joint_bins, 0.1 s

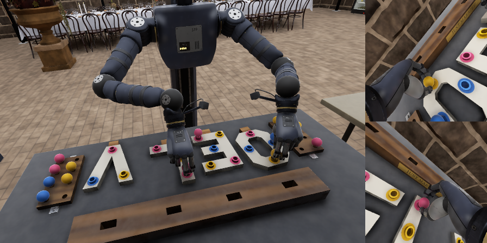R joints 60 32 -68 89 35 -71 55, 635 -139 58, 0 0 -100, 100 1 0, 23, tips 15 28 124, 24 66 125, 6 66 124, -10 43 56, -22 42 51. L joints 50 33 -49 83 46 -64 16, 650 175 60, 1 -1 -100, -93 36 -1, 23, tips 14 -27 124, 24 -66 125, 6 -65 125, -10 -43 56, -22 -42 51. Torso joints 642. Base. Camera 1083 -210 553, -81 13 -57, 19 98 -6

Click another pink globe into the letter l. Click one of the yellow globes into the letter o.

129 128 129 129 129 126 128 22 127 126 129 128 129 128 128 129 128 128 128 128 128 128 128 129 128 128 128 128 127 128 22 127 130 128 128 127 128 128 127 128 128 128 128 128 128 128 128 128 128 128
